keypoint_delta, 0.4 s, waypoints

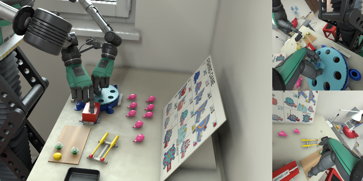R -143 638 986, 3 100 -2, 50 -3 -86, 72, tips 15 -12 123, 15 106 124, 6 43 75, -10 40 66, -22 39 59. L -120 718 1211, -1 100 0, 34 1 94, 20, tips 16 -26 124, 24 -63 126, 6 -59 125, -10 -43 56, -22 -42 51. Base. Camera 1549, 3 51 86, 100 -5 0

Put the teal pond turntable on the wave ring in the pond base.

R492499481512499487485501513t500513501i500488501m500500500r500500500l501500499 L500502500502501504499501496t500501500i500499500m500499500r500500499l500500500 B500500500
